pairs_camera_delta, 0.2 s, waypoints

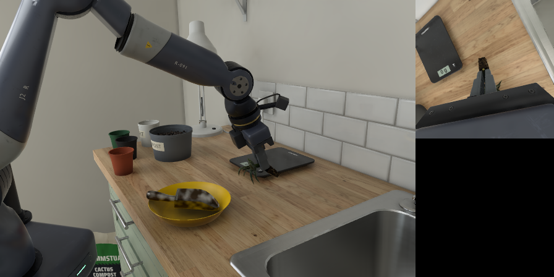R 131 58 770, 36 79 50, 32 40 -86, 6. Camera 377, -5 -96 -28

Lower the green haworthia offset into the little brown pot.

position x=-28 y=-29 z=+16 rotation rx=+2.6 ry=+6.4 rz=+5.9 grip=+1
